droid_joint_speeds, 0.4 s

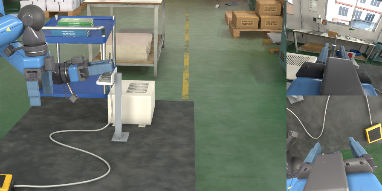R joints -5 2 113 0 -110 5, 446 -182 182, 7 0 -100, 0 -100 0, 94. L joints -37 8 66 -120 -49 123, 604 2 230, 98 7 18, 7 -100 0, 37. Torso joints 805. Camera 932 -1429 614, -14 94 -31, 99 15 0

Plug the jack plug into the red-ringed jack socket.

[0.00, 0.00, 0.00, 0.00, 0.00, 0.00, 0.00, 0.01, 0.02, -0.04, -0.02, 0.00, 0.02, 1.00, 0.000]
